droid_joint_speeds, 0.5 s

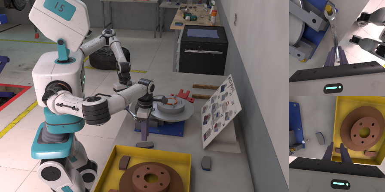R joints 116 55 -113 111 -77 84 73, 426 -259 152, 0 0 -100, -36 -93 0, 28. L joints 110 39 -118 123 -84 69 12, 363 151 78, 0 0 -100, -92 -40 0, 16. Torso joints 357. Base. Camera 281 -1277 909, 12 88 -47, 99 -14 0

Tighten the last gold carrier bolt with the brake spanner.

[0.00, 0.00, 0.00, 0.00, 0.00, 0.00, 0.00, 0.78, 0.09, 0.22, -0.03, 0.25, -0.04, 0.05, 0.14, 1.00, 0.000, -0.001, 0.000, 0.000]
